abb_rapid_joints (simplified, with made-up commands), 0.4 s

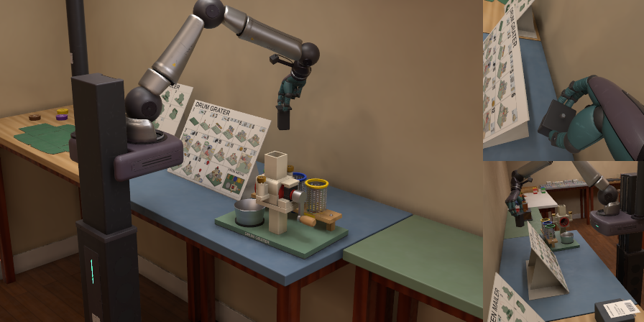R joints 16 40 -16 75 50 78 -94, 575 -111 1191, -15 12 -98, 60 80 1, 45, tips 15 16 124, 24 76 125, 6 76 125, -10 42 56, -22 42 51. Torso joints 849. Base. Camera -1077 -1640 1759, 65 69 -32, 73 -69 0
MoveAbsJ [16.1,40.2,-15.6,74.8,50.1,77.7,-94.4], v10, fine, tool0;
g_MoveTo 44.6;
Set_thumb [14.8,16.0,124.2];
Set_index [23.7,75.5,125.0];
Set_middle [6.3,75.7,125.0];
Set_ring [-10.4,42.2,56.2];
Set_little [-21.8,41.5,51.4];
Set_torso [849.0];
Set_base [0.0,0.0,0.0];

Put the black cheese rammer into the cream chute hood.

MoveAbsJ [21.6,32.3,-19.2,75.2,49.6,81.7,-86.8], v300, fine, tool0;
g_MoveTo 30.1;
Set_thumb [16.5,37.6,120.2];
Set_index [22.7,64.2,123.1];
Set_middle [5.7,64.3,122.1];
Set_ring [-10.1,42.1,56.2];
Set_little [-21.1,40.6,52.2];
Set_base [-0.1,-0.1,0.0];
